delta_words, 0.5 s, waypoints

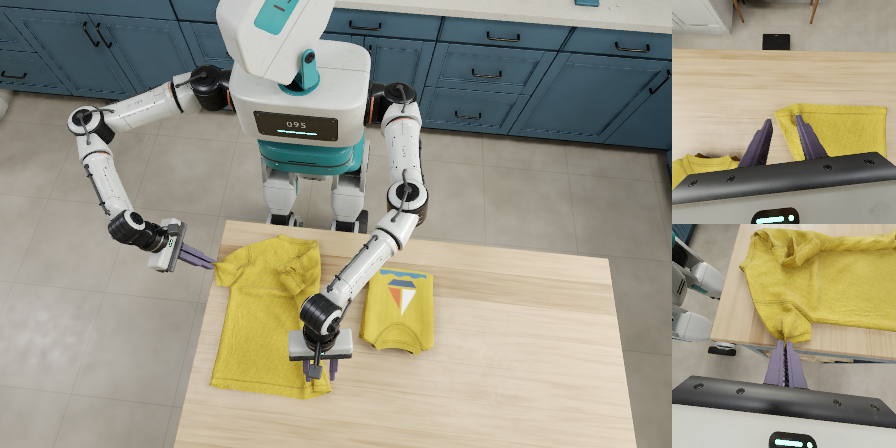R -351 1125 369, 50 87 -6, -14 1 -99, 4. L -36 1041 75, -3 94 -34, -100 -5 -5, 43. Base. Camera 1155, 0 92 40, 100 0 0

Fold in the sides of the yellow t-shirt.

R near 1 tipaway 0 close 3 L right 7 down 8 near 16 tipnear 2 cw 4 tipright 1 open 3 B500500500
